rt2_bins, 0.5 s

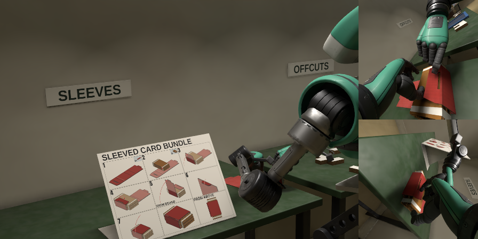R 441 -84 51, 57 0 -82, 3 100 2, 40, tips 15 9 115, 14 85 116, 6 44 74, -10 40 67, -22 39 60. L 491 -21 59, 19 -43 -88, -35 81 -47, 24, tips 15 -22 119, 15 -79 126, 6 -43 74, -10 -40 66, -21 -39 59. Base. Camera -623 1305 634, 75 -63 -20, -65 -76 -4

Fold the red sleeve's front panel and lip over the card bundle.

0 128 128 128 128 128 128 157 128 128 128 129 127 128 128 128 128 128 128 128 128 128 128 127 134 155 114 132 152 158 126 122 129 128 128 128 128 128 128 128 128 128 128 128 128 128 128 128
